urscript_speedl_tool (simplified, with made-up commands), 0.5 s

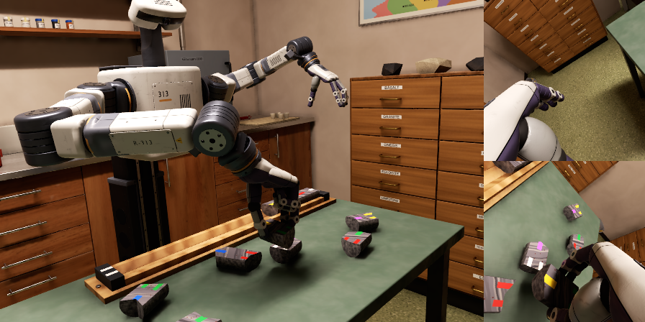R 46 270 670, 10 98 -14, 77 1 64, 41, tips 15 18 124, 24 74 126, 7 74 125, -9 41 58, -21 40 52. L 283 100 1343, 0 100 0, -78 0 63, 96, tips 15 12 123, 21 -106 124, 4 -106 125, -13 -107 122, -28 -104 102. Base. Camera 366, -1 21 98, 100 6 0

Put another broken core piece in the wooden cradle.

right: speedl(in_tool([0.155, 0.094, -0.027, 0.18, 0.00, 1.06]), a=5)
right: rq_move(186)
right: set_thumb([-0.001, -0.008, 0.005])
right: set_index([0.001, 0.004, 0.000])
right: set_middle([0.000, 0.004, 0.003])
right: set_ring([-0.002, 0.001, -0.001])
right: set_little([0.000, 0.000, 0.000])
left: speedl(in_tool([0.000, 0.000, 0.000, 0.00, 0.00, 0.00]), a=5)
left: rq_move(0)
left: set_thumb([0.000, 0.000, 0.000])
left: set_index([0.000, 0.000, 0.000])
left: set_middle([0.000, 0.000, 0.000])
left: set_ring([0.000, 0.000, 0.000])
left: set_little([0.000, 0.000, 0.000])
set_base([0.000, 0.000, 0.000])
